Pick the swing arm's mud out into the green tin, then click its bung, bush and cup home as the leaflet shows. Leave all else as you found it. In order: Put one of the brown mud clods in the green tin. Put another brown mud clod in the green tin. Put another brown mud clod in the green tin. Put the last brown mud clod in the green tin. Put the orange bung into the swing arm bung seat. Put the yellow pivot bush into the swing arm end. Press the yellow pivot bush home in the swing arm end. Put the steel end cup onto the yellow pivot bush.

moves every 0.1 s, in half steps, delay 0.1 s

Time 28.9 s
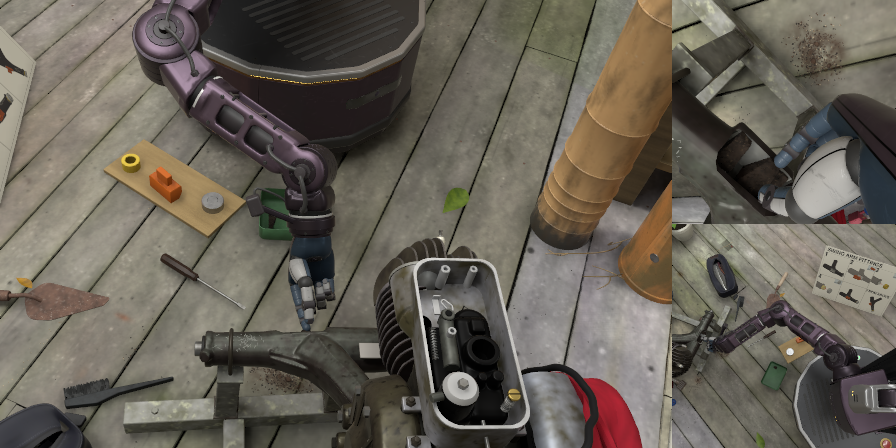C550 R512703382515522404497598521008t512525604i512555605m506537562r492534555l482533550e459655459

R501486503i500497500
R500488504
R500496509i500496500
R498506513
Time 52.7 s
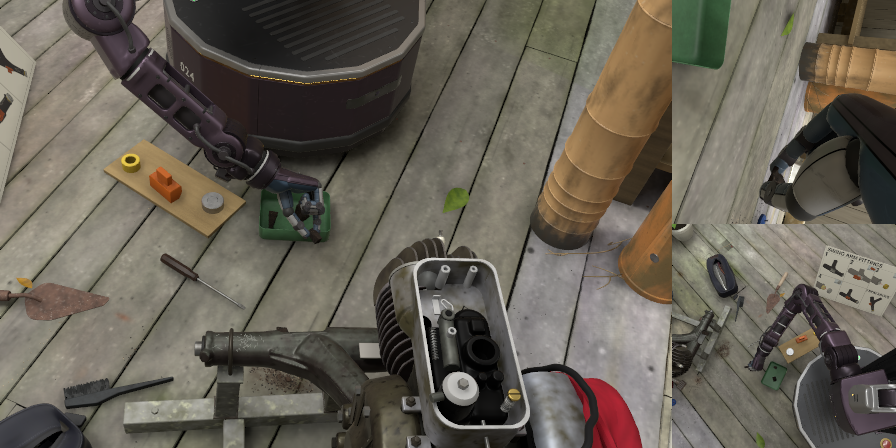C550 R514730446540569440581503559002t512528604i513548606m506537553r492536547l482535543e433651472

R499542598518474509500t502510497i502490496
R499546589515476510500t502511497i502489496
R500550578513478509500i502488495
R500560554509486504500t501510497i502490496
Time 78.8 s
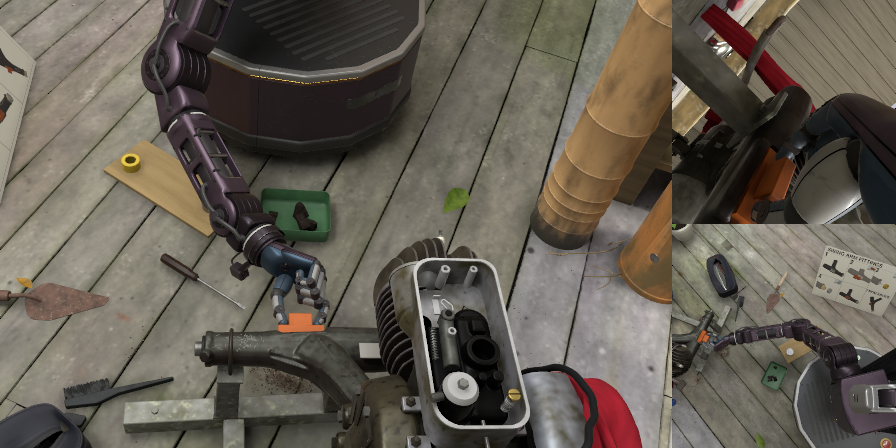C550 R511706383505497400600501504027t512510604i513563605m506537554r492535548l482535543e456685482

R498498535t500499501m500499506r500499505l500499502
R497498547m499500504r500499504l501498503
R498500555m499501503r500499504l501499503
R498498537t500501500r500500502
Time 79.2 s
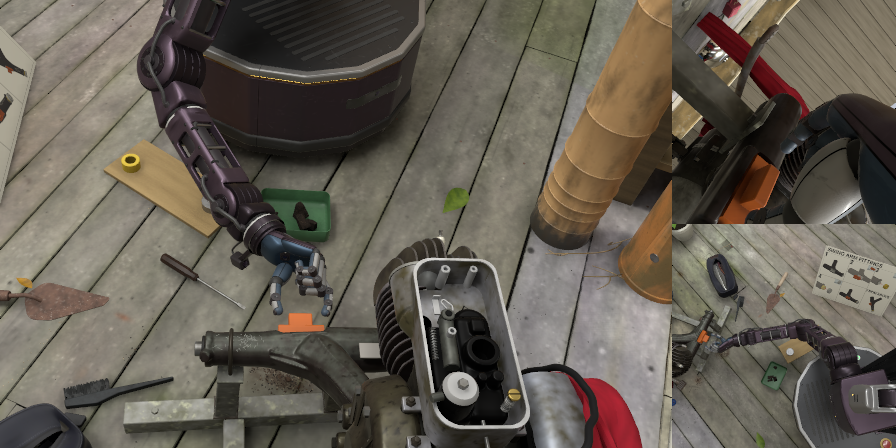C550 R511706391504497400600501504033t512507605i513570605m505536561r492534553l482532547e452689490

Rm500500501r500500501
Rl500500501
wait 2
Rt500498500i500503500m500500503
Rt500493501i502509501m499504519
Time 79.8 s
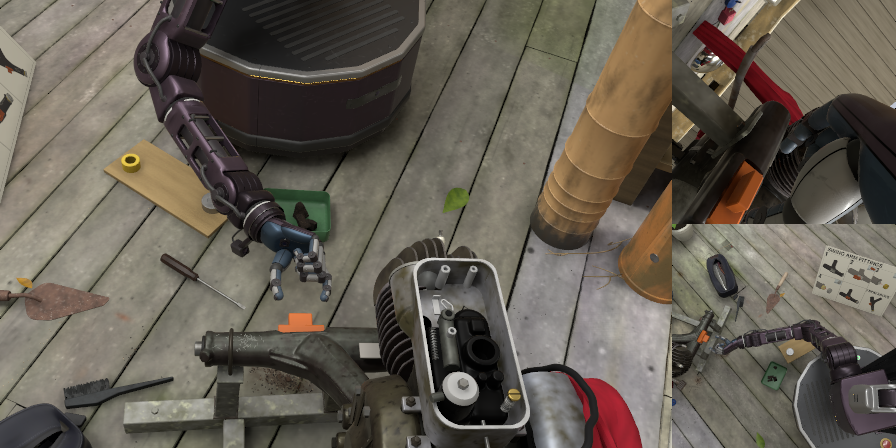C550 R510706394504497400600501504033t512508605i513570605m505536562r492534555l482532550e452689492

Rt500486500i505514501m499520536
Rt500485499i505513500m500546538
Rt500489498i504509499m501545524
Ri503505499m501534507
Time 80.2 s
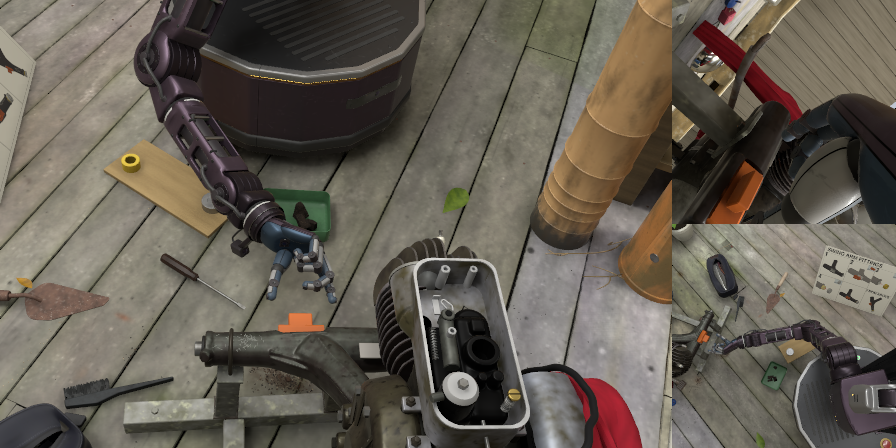C550 R510706394504497400600501504069t512493604i518586605m504565604r492534555l482532550e452689492

Rm501516500
hold
R498500504502500501500t500504501i500495501m500495500
R491502522507496504500t500511501i500495500m500489499
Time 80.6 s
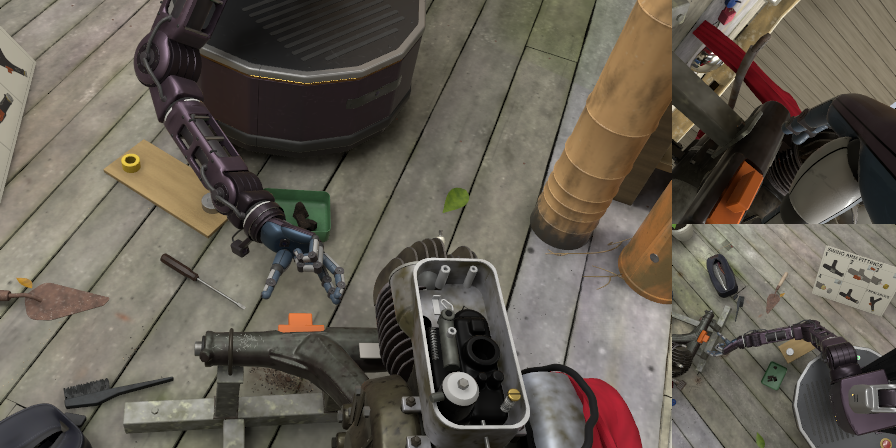C550 R510706394504497400600501504080t512490603i520588605m505589606r492534555l482532550e451689492

R480502546515492505500t500508501i500496500
R465504572522490506500t500505500i500500499m500496500
R452508588525488508500t500502500i500502499m500499501
R445510593523488507500i500503498m500499500
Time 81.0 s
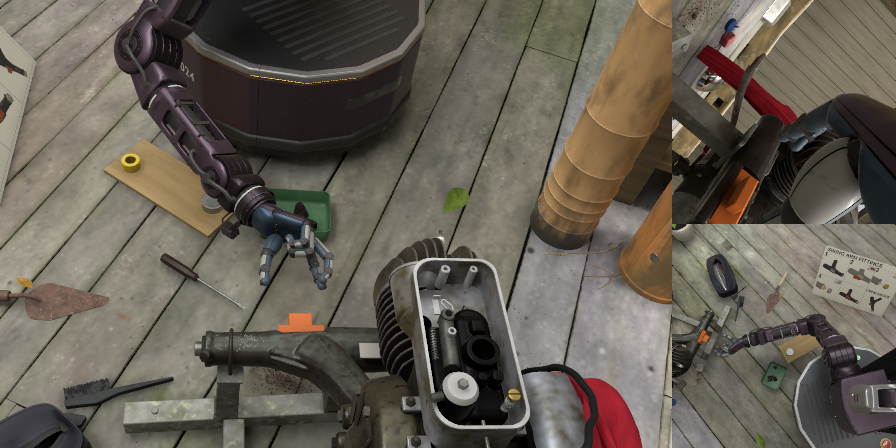C550 R503708408511512401599504512067t512499605i519579607m505579605r492534555l482532550e436682499

R441512592522488506500i500506498m500499500
R436516589520488505500t500511501i500503500m500495500
R433516587519490507500t500501500i501504498m500501500
R431518586517490506500t500498500m500501500
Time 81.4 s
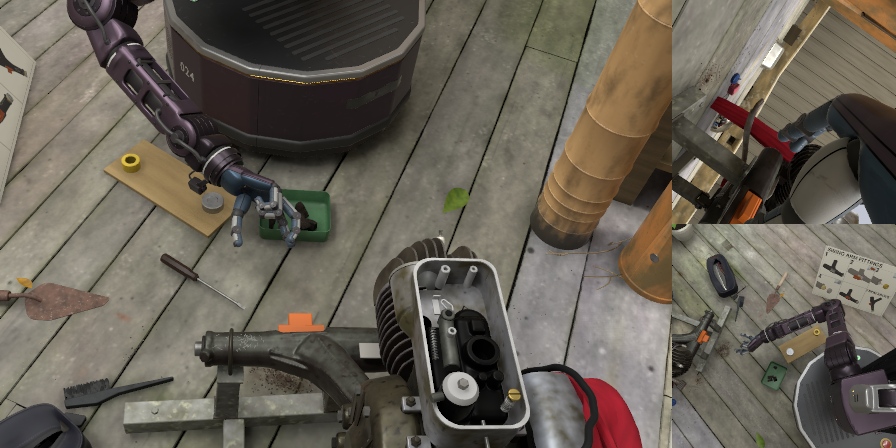C550 R492711425518526405598506520061t512505605i519581607m505576605r492534555l482532550e420669508

R430520584517492506500t500495499i500500499e448424537
R431520582517492506500i500497500
R432520580516492503500t501509500i500496501m500495500
R444516564512494504500t501523499i499489501m500489499r500500498l500501498e482470551
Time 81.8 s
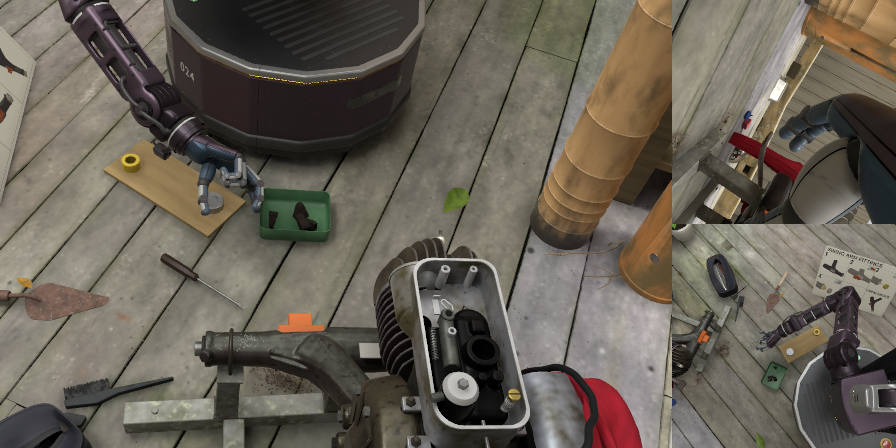C550 R478715443522539410596507527065t512501604i520580606m505578605r492534555l482532550e410653515

R457512546508496502500t500498500i500498500m500501500r500500501l500501500e495508573
R463512540508496502500i500501499r500500501l500500501e504524578
R463514540509496504500e508524573
R452518552511494505500e515524583
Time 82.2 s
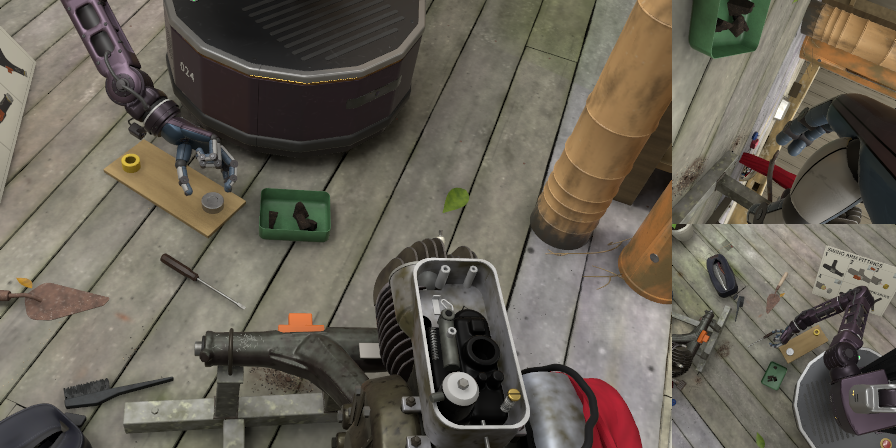C550 R469718454525545414595506531060t513504605i520577606m505577605r492534555l482533550e410656531

R438524567515494505500e521524593
R428530578517492506500e525520586
R427532580519492507500e525514572
R428532578520490505500e523510554
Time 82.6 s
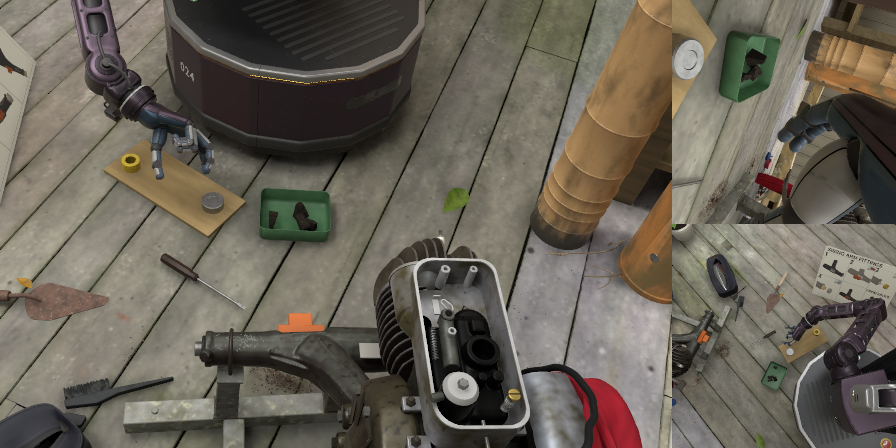C550 R456724468527554421593507536065t513501605i520578605m505578605r492534556l482533550e415659549

R429534576520490505500e517508537
R428538574522490506500e510504521
R429544572522488509500e504502506
R437550565527486509500e495500484
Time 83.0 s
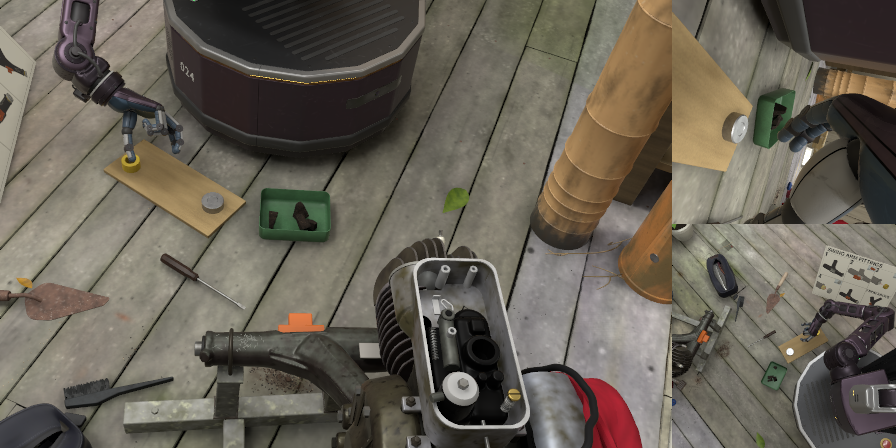C550 R439733487530568433589504545065t513501605i520578605m505578605r492534556l482533550e418660554

R443554557529484510500
R458548540525486508500
R472536524521490508500
R486520511513494506500
